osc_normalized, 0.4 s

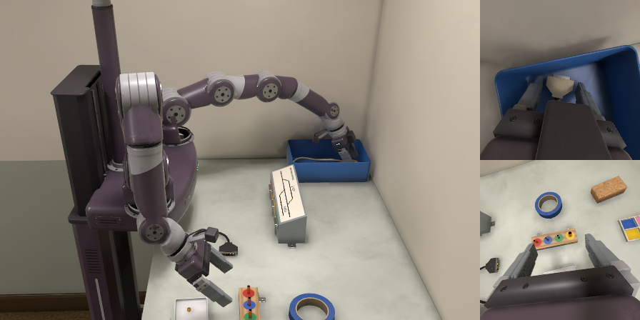R 274 -400 152, 67 5 -74, 5 -100 -2, 94. L 687 389 36, 48 -3 -88, -28 -95 -12, 66. Base. Camera 350 -1236 958, -4 87 -50, 100 5 0

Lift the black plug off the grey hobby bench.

[-0.001, 0.002, 0.001, 0.000, 0.000, 0.000, -1.00, -0.095, -0.070, 0.331, 0.000, 0.000, 0.000, -0.40, 0.000, 0.000, 0.000]
